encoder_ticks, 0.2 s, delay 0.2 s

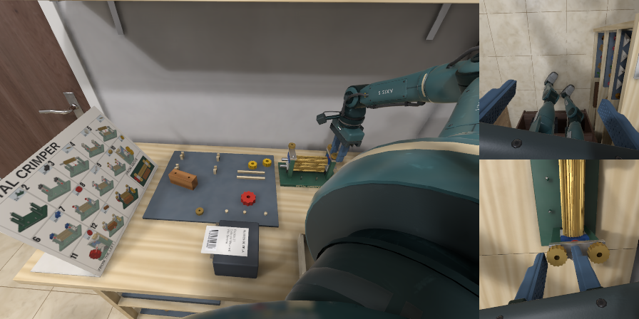R joints -3 101 -35 71 -64 59 -83, 290 -679 128, 0 0 -100, 81 -59 0, 33. L joints 101 77 -87 122 -81 100 -105, 360 329 298, 0 0 -100, 49 -87 0, 110. Torso joints 509. Base. Head -42 41. Camera 92 -57 595, 56 -51 -66, -67 -74 0
2019,3198,1647,2861,1317,2723,1102,33,3192,2921,1059,3431,1126,3184,852,110,509,0,0,2048,1570,2514

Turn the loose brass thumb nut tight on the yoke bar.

2054,3191,1627,2862,1301,2732,763,0,3192,2922,1059,3431,1126,3184,852,110,509,0,0,2048,1570,2514
